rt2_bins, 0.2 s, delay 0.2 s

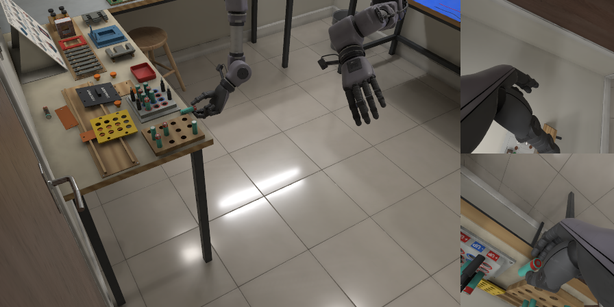R 206 -268 809, 75 -66 0, 0 0 -100, 27, tips 15 26 124, 22 68 125, 5 68 125, -11 40 66, -27 38 60. L 481 332 1126, 34 53 -78, -92 2 -39, 96, tips 15 12 123, 26 -105 124, 5 -106 125, -16 -106 122, -40 -102 103. Base. Camera 1366 306 1778, -68 -25 -69, -33 94 -2

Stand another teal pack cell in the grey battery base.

0 128 128 128 128 128 128 209 128 129 128 128 125 128 128 126 128 128 128 128 128 128 128 128 128 128 128 128 128 0 128 128 128 128 128 128 128 128 128 128 128 128 128 128 128 128 128 128
